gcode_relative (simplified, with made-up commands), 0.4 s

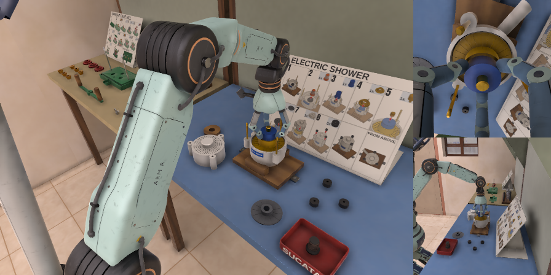R 531 21 138, 0 0 -100, 91 -41 0, 43, tips 0 -29 146, 25 15 146, -26 15 146. Camera -94 -310 658, 58 55 -60, 62 -77 -11

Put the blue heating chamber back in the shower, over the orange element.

G91 G1 X0.0 Y0.2 Z-1.5 A0.0 B0.0 C0.3 S28.0
M100 (thumb) 0.0 -13.2 4.9
M100 (index) 16.2 9.0 8.6
M100 (middle) -14.7 8.1 7.4
